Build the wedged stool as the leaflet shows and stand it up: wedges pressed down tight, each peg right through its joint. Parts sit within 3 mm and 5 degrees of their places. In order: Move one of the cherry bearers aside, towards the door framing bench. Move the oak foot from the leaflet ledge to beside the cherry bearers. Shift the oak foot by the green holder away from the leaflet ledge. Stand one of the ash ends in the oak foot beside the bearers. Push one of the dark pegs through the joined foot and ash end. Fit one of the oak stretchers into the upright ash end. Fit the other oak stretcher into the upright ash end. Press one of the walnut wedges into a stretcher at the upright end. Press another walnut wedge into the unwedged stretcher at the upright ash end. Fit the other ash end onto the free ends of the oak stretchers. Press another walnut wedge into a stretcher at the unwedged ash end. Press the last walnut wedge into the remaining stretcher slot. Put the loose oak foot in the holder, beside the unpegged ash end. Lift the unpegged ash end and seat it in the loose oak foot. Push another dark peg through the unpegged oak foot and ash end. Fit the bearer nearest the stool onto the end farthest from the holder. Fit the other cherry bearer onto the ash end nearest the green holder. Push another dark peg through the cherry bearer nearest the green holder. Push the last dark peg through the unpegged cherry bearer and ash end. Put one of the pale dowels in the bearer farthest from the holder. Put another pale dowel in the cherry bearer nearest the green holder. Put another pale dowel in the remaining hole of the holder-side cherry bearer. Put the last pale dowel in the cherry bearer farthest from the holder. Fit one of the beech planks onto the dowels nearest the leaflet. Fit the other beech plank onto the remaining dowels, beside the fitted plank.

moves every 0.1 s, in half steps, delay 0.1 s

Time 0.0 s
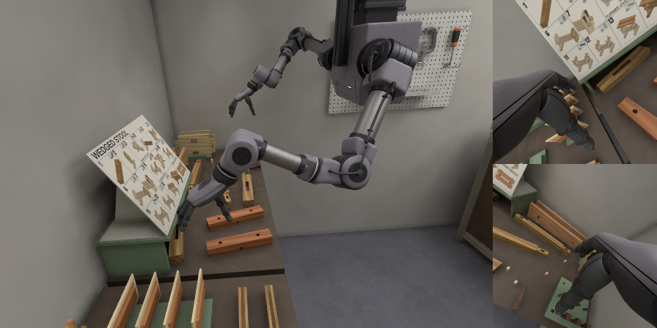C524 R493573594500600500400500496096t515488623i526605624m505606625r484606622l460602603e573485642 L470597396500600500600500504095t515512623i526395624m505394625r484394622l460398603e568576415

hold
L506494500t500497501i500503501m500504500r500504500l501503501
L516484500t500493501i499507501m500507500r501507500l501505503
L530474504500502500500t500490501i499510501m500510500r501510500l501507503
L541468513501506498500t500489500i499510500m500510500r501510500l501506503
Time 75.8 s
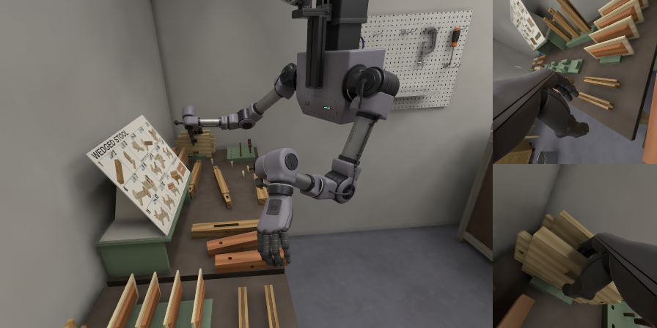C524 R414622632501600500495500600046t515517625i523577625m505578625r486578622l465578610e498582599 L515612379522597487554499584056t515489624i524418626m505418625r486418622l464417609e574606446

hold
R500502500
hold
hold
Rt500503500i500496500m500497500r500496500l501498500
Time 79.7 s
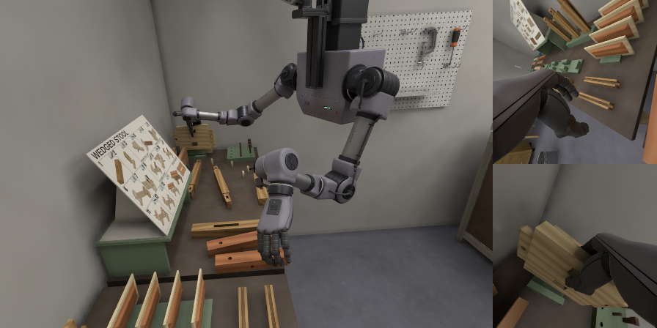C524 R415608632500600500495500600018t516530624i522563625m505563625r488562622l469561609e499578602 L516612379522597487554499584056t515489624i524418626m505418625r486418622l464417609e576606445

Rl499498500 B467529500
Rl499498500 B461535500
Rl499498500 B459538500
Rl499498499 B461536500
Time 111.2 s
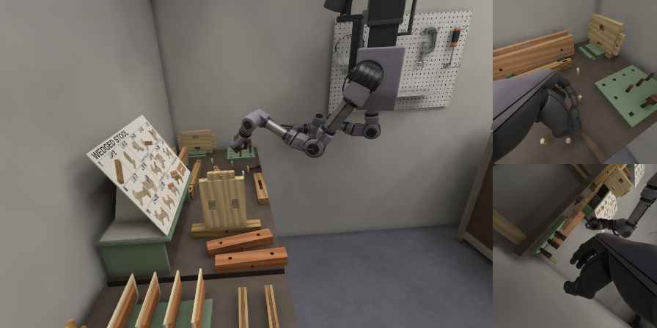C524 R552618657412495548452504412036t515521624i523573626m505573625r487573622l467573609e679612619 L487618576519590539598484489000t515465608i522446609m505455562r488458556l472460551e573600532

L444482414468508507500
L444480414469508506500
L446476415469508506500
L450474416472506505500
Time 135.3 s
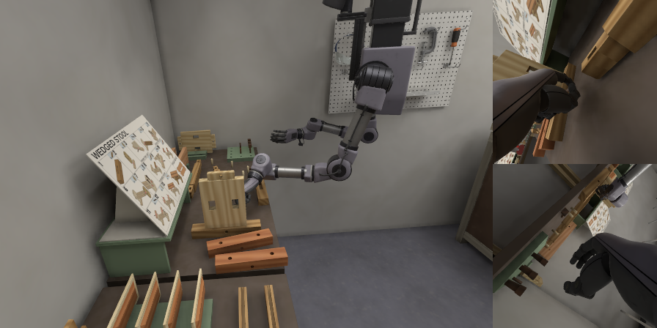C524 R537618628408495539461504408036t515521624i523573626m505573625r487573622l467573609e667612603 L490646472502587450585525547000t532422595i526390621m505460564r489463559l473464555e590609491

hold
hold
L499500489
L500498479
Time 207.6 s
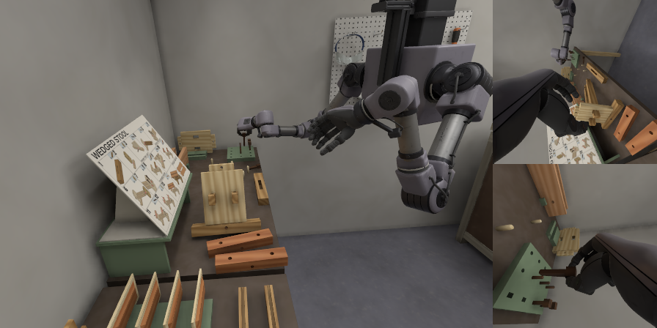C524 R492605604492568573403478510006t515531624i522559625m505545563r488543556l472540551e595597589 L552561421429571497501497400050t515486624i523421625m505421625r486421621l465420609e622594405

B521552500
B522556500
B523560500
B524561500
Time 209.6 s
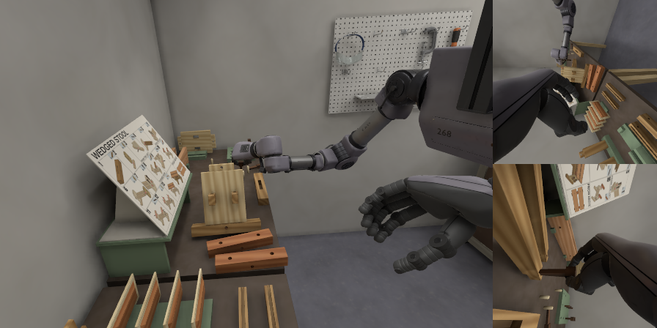C524 R490605507493568573403478510006t515531624i522559625m505545563r488543556l472540551e592597492 L550561324429571497501497400050t515486624i523421625m505421625r486421621l465420609e619594308

hold
hold
R493488496497502500500
R485470490496504502500
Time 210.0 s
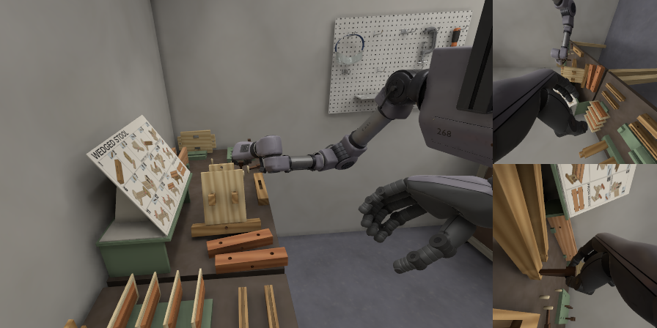C524 R490604506493569572403478511006t515531624i522559625m505545563r488543556l472540551e591597491 L550561324429571497501497400050t515486624i523421625m505421625r486421621l465420609e619594308

R471446481492506504500
R464424475487506503500
R459410468485506503500
R460408464485506503500
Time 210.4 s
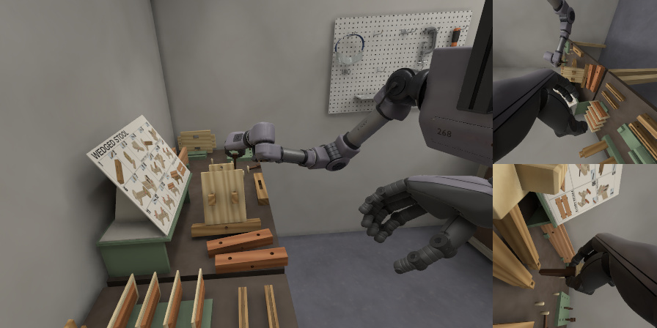C524 R482589501494575566404477517006t515531624i522559625m505545563r488543556l472540551e578594484 L550561324429571497501497400050t515486624i523421625m505421625r486421621l465420609e619594308

R458416454487508503500
R455428442491508505500
R454436427495506506500
R457442420500506506500
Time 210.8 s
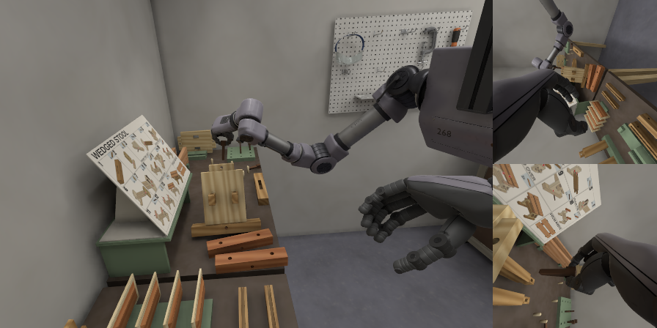C524 R473573488495579561406476524006t515531624i522559625m505545563r488543556l472540551e561588465 L550561324429571497501496400050t515486624i523421625m505421625r486421621l465420609e619594308

R463442417503504505500
R466438416
R472436419503500503500
R477438421505498504500
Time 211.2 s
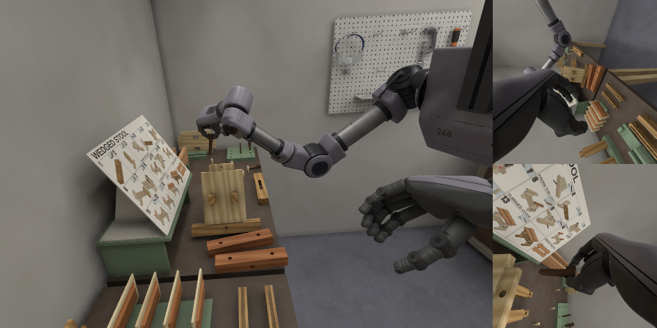C524 R465559470494578562407473525006t515531624i522559625m505545563r488543556l472540551e551578443 L550561324429571497501497400050t515486624i523421625m505421625r486421621l465420609e619594308

R484460429503496503500
R491492443500494500500
R495538459497492497500t504522492
R499578473494490495500
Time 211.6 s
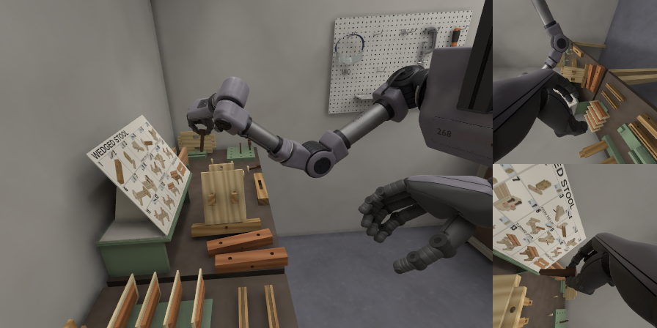C524 R462557457491578562406473521006t515531624i522559625m505545563r488543556l472540551e551575433 L550561324429571497501497400050t515486624i523421625m505421625r486421621l465420609e619594308

R505598481492490494500
R508606484490490494500
R511602493491492495500
R509592502494494495500
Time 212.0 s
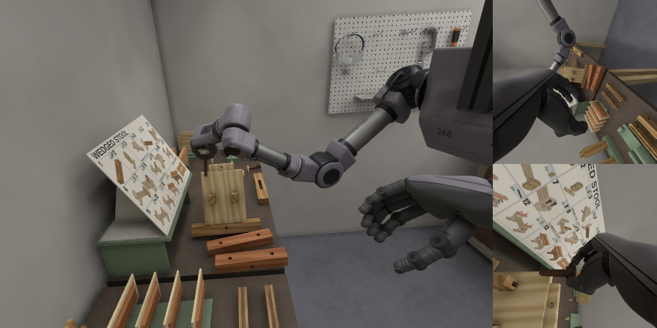C524 R464579453491582557404478516005t514531624i522559625m505545563r488543556l472540551e559586435 L550561324429571497501497400050t515486624i523421625m505421625r486421621l465420609e619594308

R505568509495496496500
R501540511
R499518507
hold
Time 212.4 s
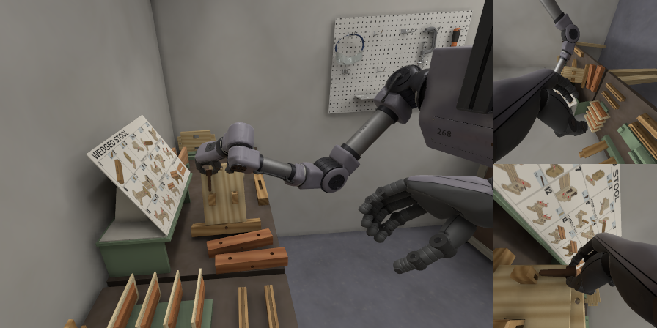C524 R465590455491583555403480515005t514531624i522559625m505545563r488543556l472540551e563590438 L550561324429571497501497400050t515486624i523421625m505421625r486421621l465420609e619594308

hold
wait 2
R500500503498500499500
R500502506500498497500
R499504507500496497500
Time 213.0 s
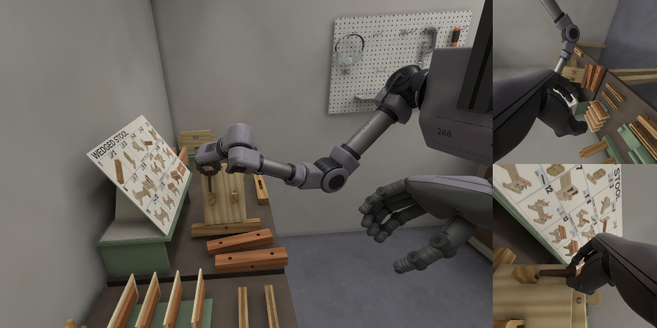C524 R465590455492584554403481515005t514531624i522559625m505545563r488543556l472540551e562590439 L550561324429571497501497400050t515486624i523421625m505421625r486421621l465420609e619594308

R501506508501494496500
R502504507501494496500
R500502503
R500502500
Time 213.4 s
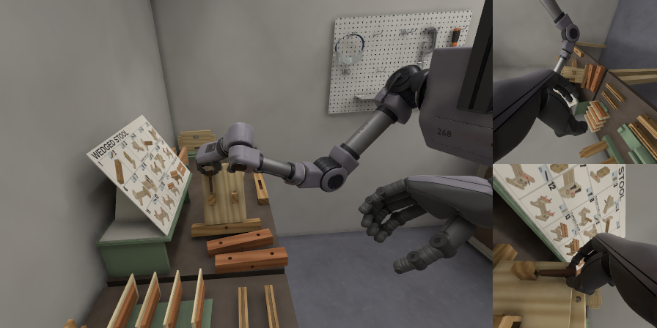C524 R465591457492584554402483511005t514531624i522559625m505545563r488543556l472540551e563591441 L550561324429571497501497400050t515486624i523421625m505421625r486421621l465420609e619594308

R500504500
R501506498
R500508497
R500510497
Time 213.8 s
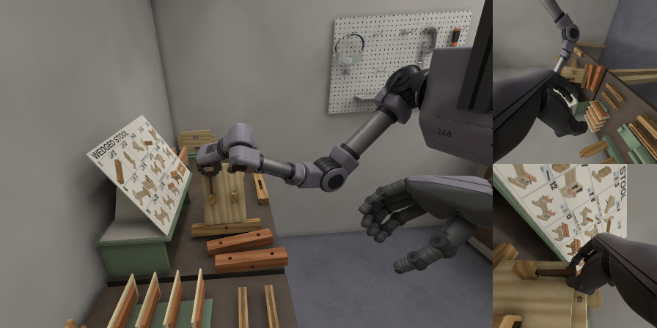C524 R465592457492584554402483511005t514531624i522559625m505545563r488543556l472540551e563591440 L550561324429571497501497400050t515486624i523421625m505421625r486421621l465420609e619594308

R501512496
R501512496
R501512496
R500510497
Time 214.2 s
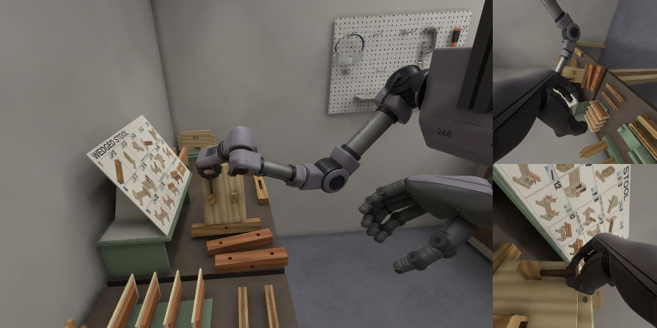C524 R465594456492584554402483511005t514531624i522559625m505545563r488543556l472540551e564592440 L550561324429571497501497400050t515486624i523421625m505421625r486421621l465420609e619594308

R500510497
R500510497
R501510496
R501510496
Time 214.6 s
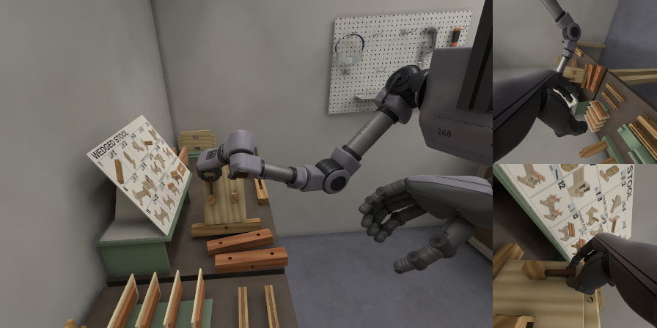C524 R465597455492584554402483511005t514531624i522559625m505545563r488543556l472540551e565592440 L550561324429571497501497400050t515486624i523421625m505421625r486421621l465420609e619594308

R500510497t506521492
R500510497
R500510497
R501510496
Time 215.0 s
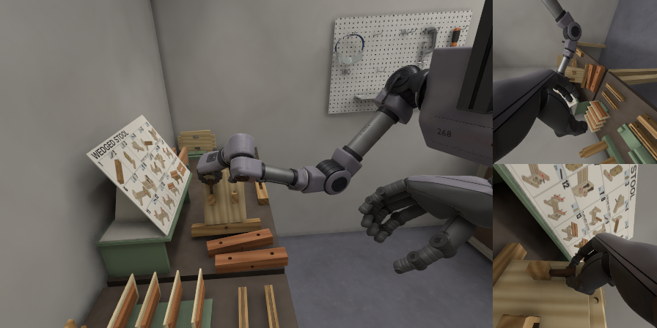C524 R465599454492584554402483511006t515531624i522559625m505545563r488543556l472540551e566593439 L550561324429571497501497400050t515486624i523421625m505421625r486421621l465420609e619594308

R501510496
R500512497
R500512497
R501510496
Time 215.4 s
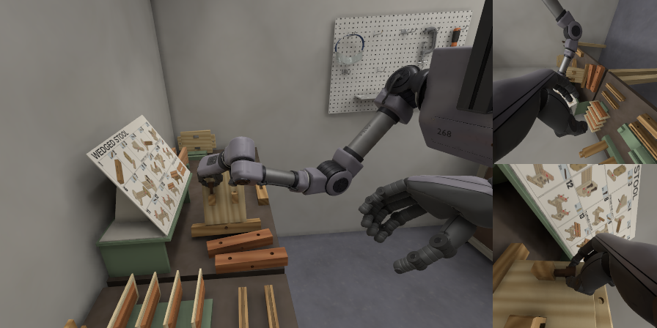C524 R465601454492583554402483511006t515531624i522559625m505545563r488543556l472540551e566594439 L550561324429571497501497400050t515486624i523421625m505421625r486421621l465420609e619594308

R501508496
R500506497
hold
R500502500
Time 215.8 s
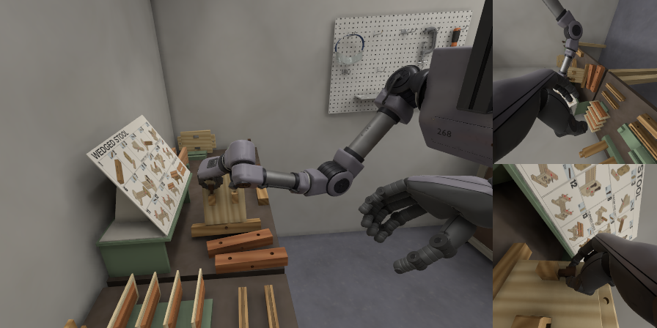C524 R465603453492583554402483511006t515531624i522559625m505545563r488543556l472540551e567594439 L550561324429571497501497400050t515486624i523421625m505421625r486421621l465420609e619594308

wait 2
R501502498
R501506498
R500510497498498499500
R501514496
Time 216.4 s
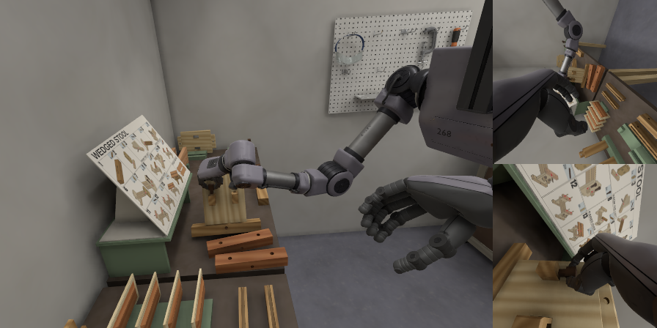C524 R465603453492584554402483511005t515531624i522559625m505545563r488543556l472540551e567594439 L550561324429571497501497400050t515486624i523421625m505421625r486421621l465420609e619594308

R501512496497498500500
R501512496
R501512498
R503514497500498500500
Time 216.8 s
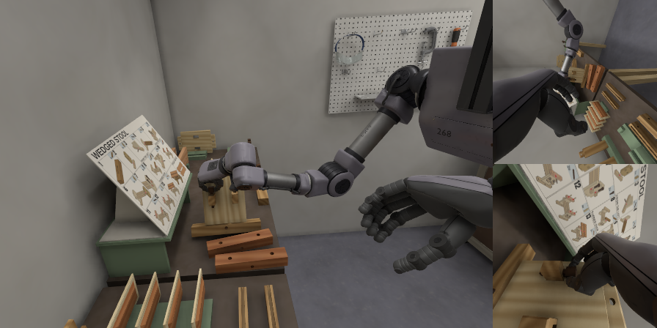C524 R465605452491584553402483510005t514531624i522559625m505545563r488543556l472540551e568595439 L550561324429571497501497400050t515486624i523421625m505421625r486421621l465420609e619594308

R503514497
R501514498498498499500
hold
R502508501
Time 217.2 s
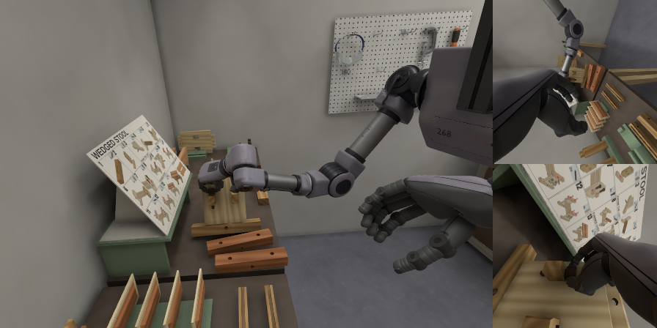C524 R465606452490584553402483509005t514531624i522559625m505545563r488543556l472540551e568595439 L550561324429571497501497400050t515486624i523421625m505421625r486421621l465420609e619594308

hold
R500500500500500500500
hold
hold
hold
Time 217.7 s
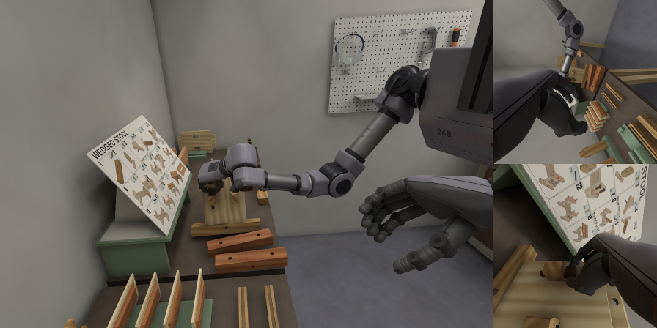C524 R465606451490584553402483509007t514530624i522560626m505545563r488543556l472540551e568595439 L550561324429571497501497400050t515486624i523421625m505421625r486421621l465420609e619594308

R500500500
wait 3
Rt505515495i499485494
Rt501504499i499495499
Rt500499500i500501500
hold
Ri500501500
Rt500499500
Rt500497500i500503500
Rt501493500i501508499m500499504r500499503l500499503
Rt501495500i501507499m500500506r500498506l501498505
Rt501498500m500500506r500497507l501498506
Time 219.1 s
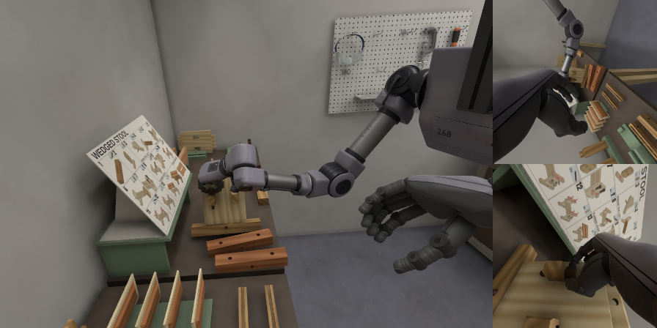C524 R465606452490584553402483509015t514524624i522566625m505544565r488542558l472539553e568595439 L550561324429571497501497400050t515486624i523421625m505421625r486421621l465420609e619594308

Ri500501500m500500506r500498506
Ri500500501m500499505l500500503
Rr500500502l500500502
Rm500500502
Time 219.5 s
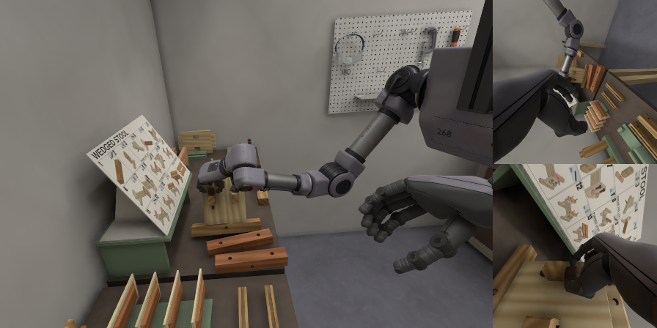C524 R465606452490584553402483509017t515524624i522569626m505543573r489540565l473538559e568595439 L550561324429571497501497400050t515486624i523421625m505421625r486421621l465420609e619594308

Rr500500501
Rt500498501i500502500
R501496496t500496501i500504500
R503486490
R505464481498500499500
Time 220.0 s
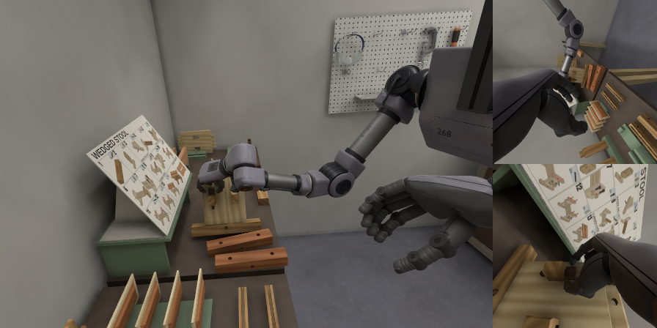C524 R465604450490584553402483509022t515521625i523572626m505544574r489540566l473538559e568595438 L550561324429571497501497400050t515486624i523421625m505421625r486421621l465420609e619594308

R505444481496500499500
R503428500487500503500
R504420524479500506500
R508408540474496507500
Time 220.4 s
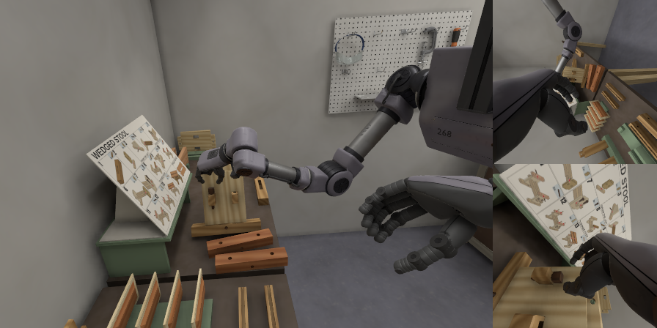C524 R466590450488589545402482510023t515520625i523573626m505544574r489540566l473538559e564591439 L550561324429571497501497400050t515486624i523421625m505421625r486421621l465420609e619594308

R512406544472490505500
R517408543476486506500
R518426538485486506500
R512468542496490502500
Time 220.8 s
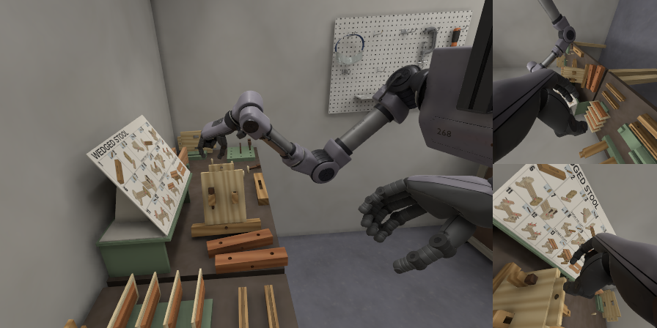C524 R469571459480594528403478504023t515520625i523573626m505544574r489540566l473538559e559587454 L550561324429571497500497400050t515486624i523421625m505421625r486421621l465420609e619594308

R505512554507498501500
R499546567516504500500
R494566573521508497500
R495574577525508498500
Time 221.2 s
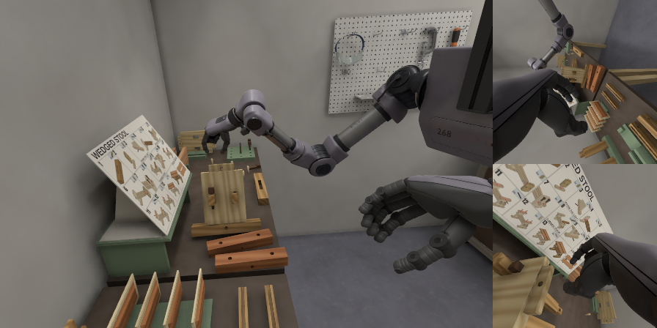C524 R469579473482591538402479504023t515520625i523573626m505544574r489540566l473538559e563590467 L550561324429571497501497400050t515486624i523421625m505421625r486421621l465420609e619594308

R498570577525506498500
R504568579527504496500
R505558572525502498500
R506542552518502500500
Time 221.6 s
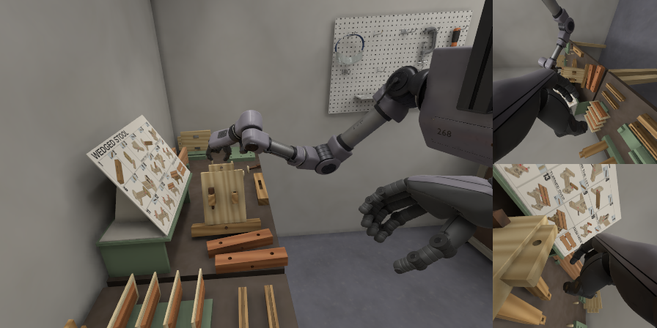C524 R470593490485582555402481503023t515520625i523573626m505544574r489540566l473538559e572593477 L550561324429571497501497400050t515486624i523421625m505421625r486421621l465420609e619594308

R504526532511500499500
R501512514506500500500
hold
hold
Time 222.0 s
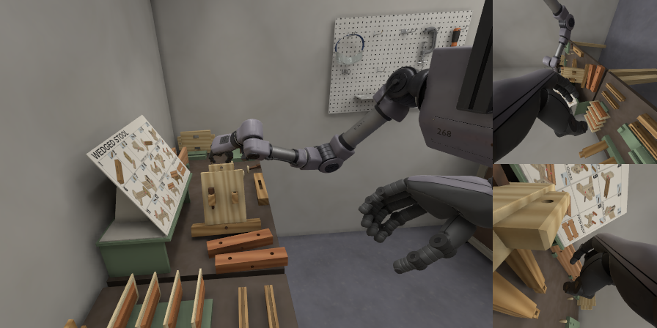C524 R470596495486579559402481502023t515520625i523573626m505544574r489540566l473538559e574594479 L550561324429571497501497400050t515486624i523421625m505421625r486421621l465420609e619594308

hold
B500499499
B499493496
B497484491
B495472485
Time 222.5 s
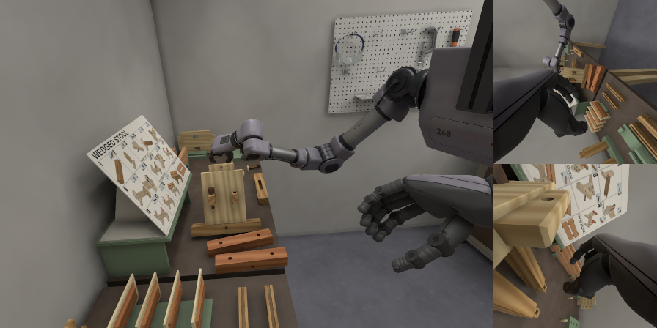C524 R471596497486579559402481503023t515520625i523573626m505544574r489540566l473538559e574594483 L549561326429571498500496400050t515486624i523421625m505421625r486421621l465420609e618594311

B494462479
B492453475
B490446471
B489440467
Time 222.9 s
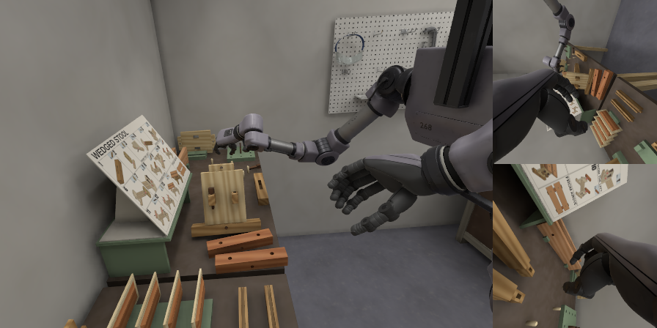C524 R475596527490580560402481510023t515520625i523573626m505544574r489540566l473538559e578594509 L541561351429571502493496400050t515486624i523421625m505421625r486421621l465420609e608594334

B488438465
B488436464
B488438465
B489440466
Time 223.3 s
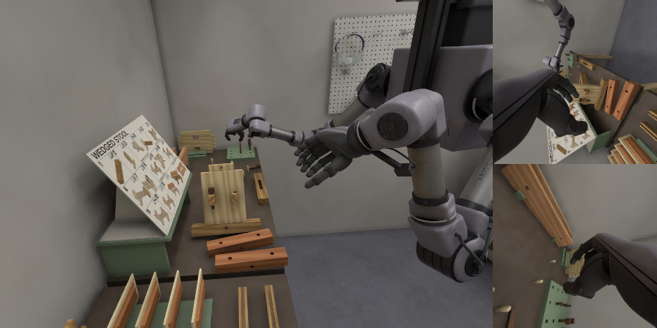C524 R485596574497579561404481520023t515520625i523573626m505544574r489540566l473538559e586594544 L532561391430571510482497402050t515486624i523421625m505421625r486421621l465420609e596594367

B490444469
B491451473
B492458477
B494468482
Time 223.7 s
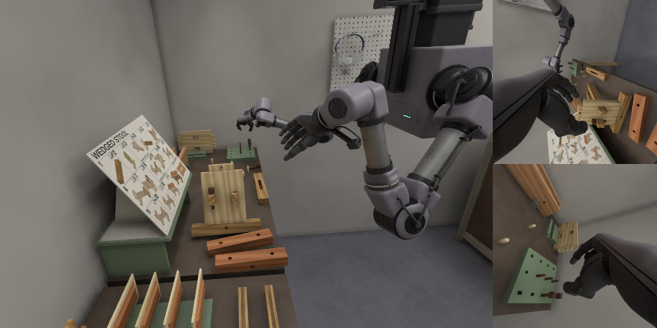C524 R498596612502579561406481529023t515520625i523573626m505544574r489540566l473538559e595594571 L528562426431571517473497404050t515486624i523421625m505421625r486421621l465420609e590594394

B497477487
B499490494
hold
hold
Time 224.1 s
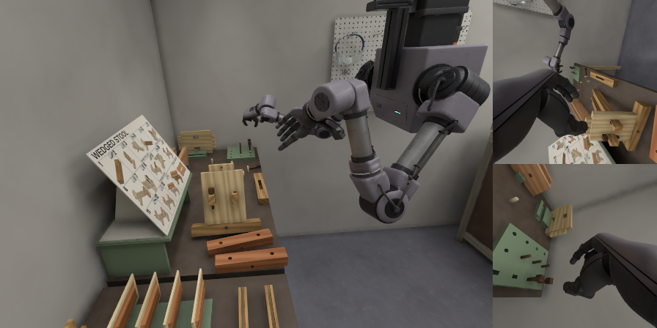C524 R503596625504579561407481532023t515520625i523573626m505544574r489540566l473538559e598594579 L527561438432571519470497405050t515486624i523421625m505421625r486421621l465420609e589594401

hold
hold
hold
hold
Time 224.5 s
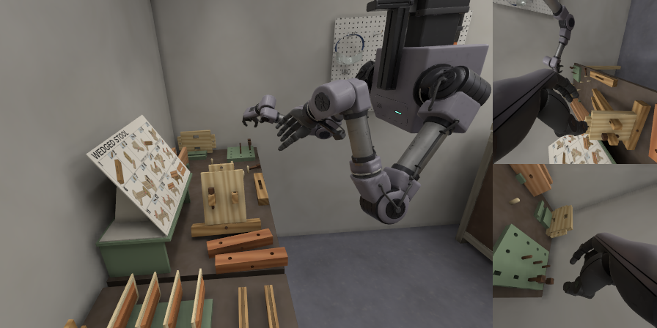C524 R503596624504579561407481532023t515520625i523573626m505544574r489540566l473538559e597594578 L527561437432571519470497405050t515486624i523421625m505421625r486421621l465420609e589594401

R498512506504498501500
R495528512510494501500
R493554520516488500500
R492576525521482500500
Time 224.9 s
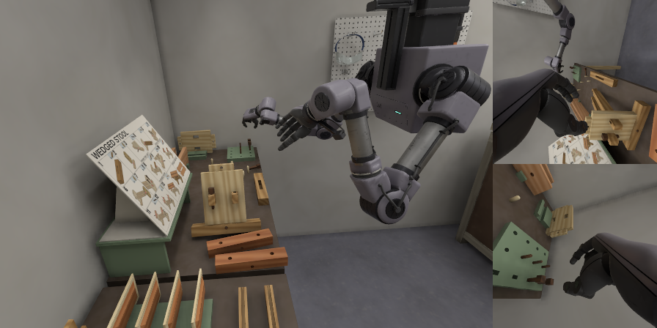C524 R502600626502576565406479528023t515520625i523573626m505544574r489540566l473538559e600595578 L527561438432571519470497405050t515486624i523421625m505421625r486421621l465420609e589594401

R496586523524476496500
R499584517522474495500
R501566511515480497500
R503544505510486498500
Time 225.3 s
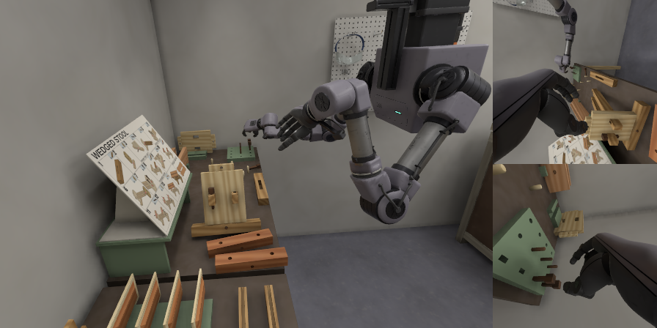C524 R501618631493565576403479509023t515520625i523573626m505544574r489540566l473538559e608599578 L527561438432571519470497405050t515486624i523421625m505421625r486421621l465420609e589594401

R502522501
hold
hold
hold
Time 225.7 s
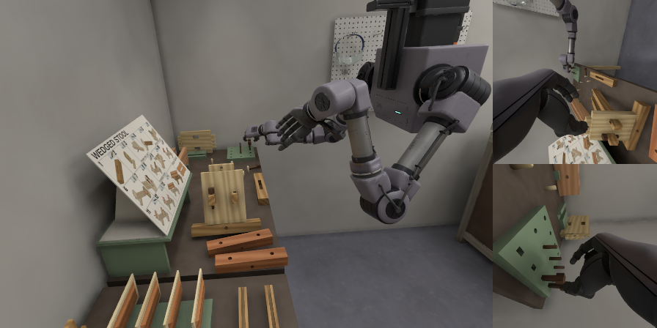C524 R501622631490563577402480504023t515520625i523573626m505544574r489540566l473538559e609599577 L527561438432571519470497405050t515486624i523421625m505421625r486421621l465420609e589594401

R499504507
R497510516
R495518527499498502500
R496526533
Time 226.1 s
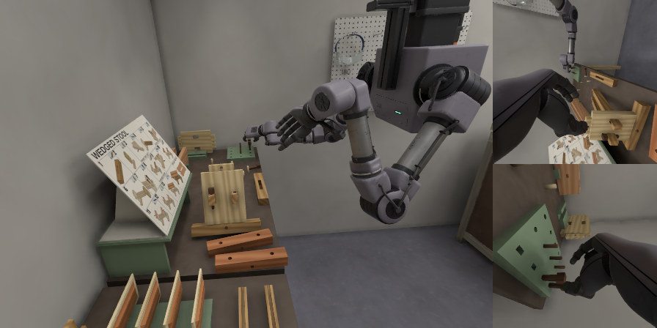C524 R501623634490563577402479504023t515520625i523573626m505544574r489540566l473538559e608598579 L527561438432571519470497405050t515486624i523421625m505421625r486421621l465420609e589594401

R496526533
R497522526
R499514517
R498510512
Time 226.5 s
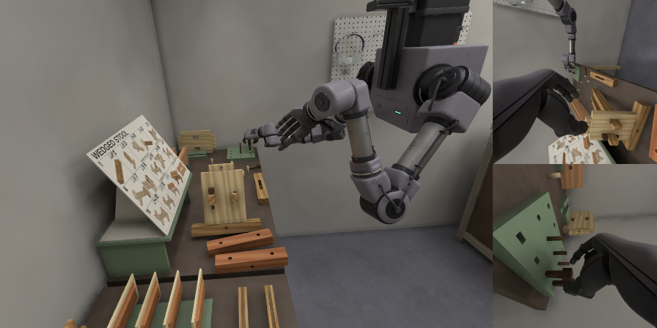C524 R500629640489563577402479503023t515520625i523573626m505544574r489540566l473538559e606597580 L527561438432571519470497405050t515486624i523421625m505421625r486421621l465420609e589594401

hold
hold
hold
hold
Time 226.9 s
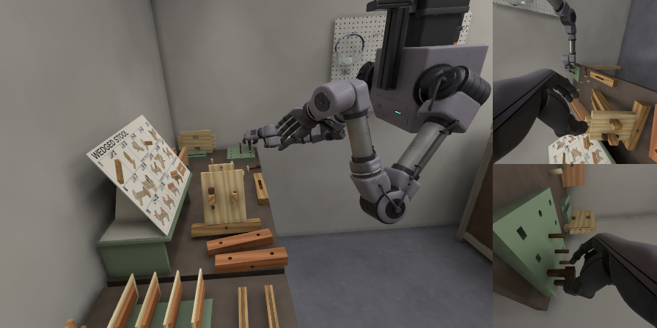C524 R500629641489563577402479503023t515520625i523573626m505544574r489540566l473538559e605596580 L527561438432571519470497405050t515486624i523421625m505421625r486421621l465420609e589594401

Rt500506500i500495500
Rt500507500i499494500
Rt500507500i499494500
Rt500506500i499493500
Rt500505500i499493500
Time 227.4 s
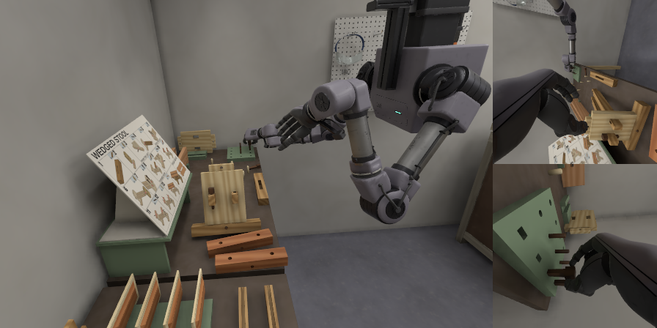C524 R500629641489563577402479503013t515527625i522566626m505544574r489540566l473538559e605597580 L527561438432571519470497405050t515486624i523421625m505421625r486421621l465420609e589594401

Rt500505500i499493500
Rt500506499i499493499
Rt501508498i500491497
Rt502516494i499484493m500500497r500500497l500500498
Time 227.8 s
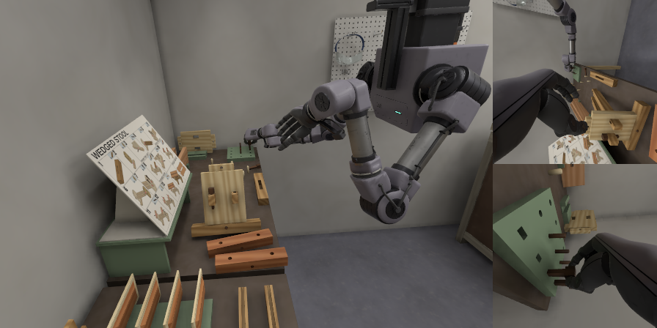C524 R500629641489563577402479503007t515530625i522561627m505544574r489540566l473538559e605597580 L527561438432571519470497405050t515486624i523421625m505421625r486421621l465420609e589594401

Rt503523491i498479490
Rm500500497r500500497l500500497
R502500501i498479491m500500497r500500497
Rm500500497l500500498
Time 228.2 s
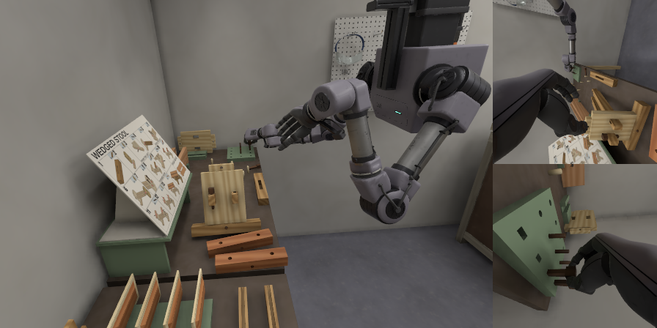C524 R500629641489563577402479503004t513532624i522560625m505544571r489540563l473538556e605596580 L527561438432571519470497405050t515486624i523421625m505421625r486421621l465420609e589594401

Rt505521493m500500497r500500497l500500498
R500500500
R500496500m500500497r500501497l500501498
R500490500
